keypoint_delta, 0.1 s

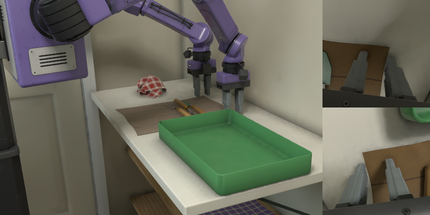R 208 402 1192, 0 100 0, -94 0 -35, 31. L 131 402 1403, 0 100 0, 94 0 35, 30. Base. Camera 426, -2 31 95, 100 5 0

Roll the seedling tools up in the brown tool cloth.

R499514499501499500501500501 L499515498501500501501500501 B500500500
